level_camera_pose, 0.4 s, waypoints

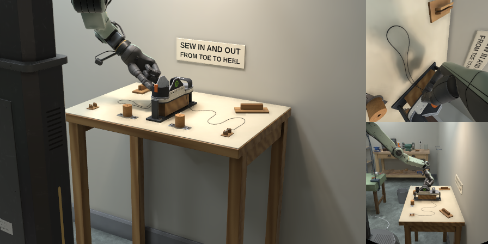R -112 492 1817, 41 48 -78, 67 43 61, 0, tips 17 45 150, 22 62 150, 8 53 82, -14 50 73. Base. Camera 1380, 0 33 95, 100 -1 0
R472623704541548422567543561000t500500500i500500500m500500500r500500500 B500500500

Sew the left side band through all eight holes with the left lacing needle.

R472622704541548422567543561000t502510498i501493498
